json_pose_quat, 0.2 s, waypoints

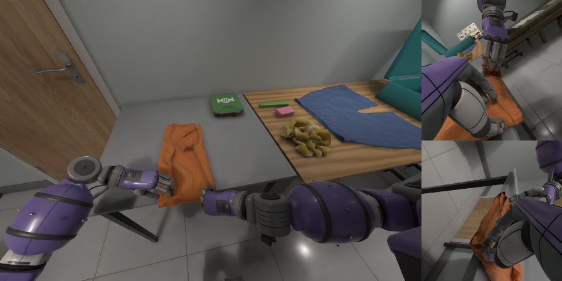R 358 -60 802, 67 0 -74, 1 100 0, 0, tips 15 41 123, 21 54 125, 4 52 125, -13 49 122. L 394 109 808, -9 -36 -93, 9 93 -37, 32, tips 15 -24 124, 21 -70 125, 4 -73 125, -12 -69 122. Base. Head -11 47. Camera 173 -16 1284, 67 -14 -73, -20 -98 0
{"right": {"position": [0.358, -0.060, 0.802], "rotation": [0.360, 0.003, 0.933, -0.001], "gripper": 0.000, "thumb": [0.015, 0.041, 0.123], "index": [0.021, 0.054, 0.125], "middle": [0.004, 0.052, 0.125], "ring": [-0.013, 0.049, 0.122]}, "left": {"position": [0.394, 0.109, 0.808], "rotation": [0.037, -0.054, -0.980, 0.186], "gripper": 0.032, "thumb": [0.015, -0.024, 0.124], "index": [0.021, -0.070, 0.125], "middle": [0.004, -0.073, 0.125], "ring": [-0.012, -0.069, 0.122]}, "base": [0.000, 0.000, 0.000], "head": [-0.200, 0.821]}

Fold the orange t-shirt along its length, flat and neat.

{"right": {"position": [0.358, -0.059, 0.808], "rotation": [0.318, 0.003, 0.948, -0.001], "thumb": [0.016, 0.048, 0.121], "index": [0.021, 0.049, 0.123], "middle": [0.004, 0.051, 0.124], "ring": [-0.013, 0.048, 0.122]}, "left": {"gripper": 0.031, "thumb": [0.015, -0.024, 0.125], "index": [0.021, -0.069, 0.125], "middle": [0.004, -0.071, 0.125], "ring": [-0.012, -0.070, 0.122]}, "head": [-0.197, 0.821]}
